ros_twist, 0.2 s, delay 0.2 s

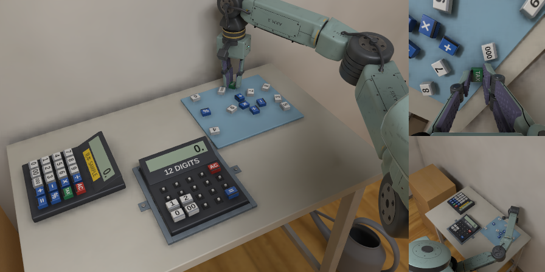R 870 30 852, 0 0 -100, 77 64 0, 21. Base. Camera -9 459 1510, 70 -26 -67, -38 -92 -4

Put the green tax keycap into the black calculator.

twist: {linear: {x: 0.000, y: -0.001, z: 0.065}, angular: {x: 0.00, y: 0.00, z: 0.00}}
gripper: {position: 0.015}
cmd_vel: {linear: {x: 0.000, y: 0.000}, angular: {z: 0.00}}
